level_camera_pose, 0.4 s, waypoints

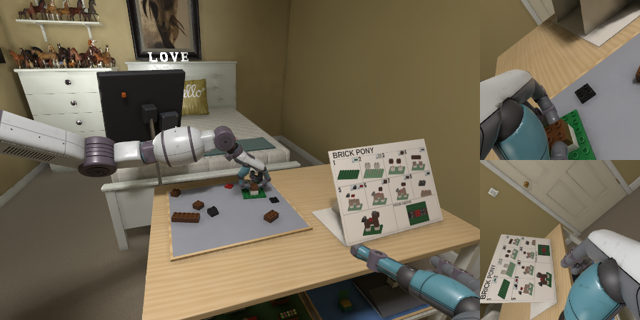R 250 288 272, -15 24 96, 95 31 7, 119, tips 21 -14 152, 30 130 154, 6 130 155. L 58 503 871, 1 100 1, -98 1 -20, 14, tips 24 -35 133, 27 -81 135, 9 -56 78. Base. Camera 541, 0 40 92, 100 0 0
R562572318485524596595531507119t500500500i500500500m500500500 L514626468501600501402501480014t500500500i500500500m500500500 B500500500

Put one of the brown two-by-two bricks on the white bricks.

R563572318 L514625468500600500402500480016t500502500i500499500m500501501
